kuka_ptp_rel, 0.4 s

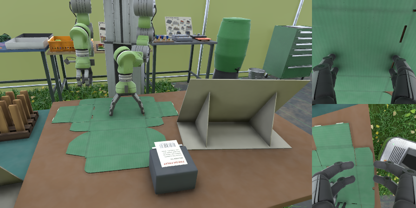R joints -26 -15 61 75 65 -155 -106, 446 -22 92, 10 3 -99, -94 -31 -10, 40, tips 18 -28 130, 18 28 131, -18 28 131, -18 -28 131. L joints 2 -13 60 59 40 -123 -28, 523 221 17, 12 5 -99, -36 93 0, 126, tips 19 76 146, 18 -76 146, -18 -74 147, -18 74 147. Torso joints 660. Base. Camera 1322 500 486, -88 -15 -45, -19 98 3

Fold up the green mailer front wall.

R: PTP_REL {A1 -8.81, A2 -0.85, A3 -3.57, A4 -0.20, A5 -9.86, A6 11.07, A7 -1.90}
R: GRIP(40.2)
L: PTP_REL {A1 0.02, A2 0.04, A3 -0.63, A4 0.03, A5 -0.45, A6 0.82, A7 -0.46}
L: GRIP(120.6)
L: SET_thumb({thumb_x -0.2, thumb_y -2.0, thumb_z 0.5})
L: SET_index({index_x 0.0, index_y 1.0, index_z 0.5})
SET_torso({t1 1.8})
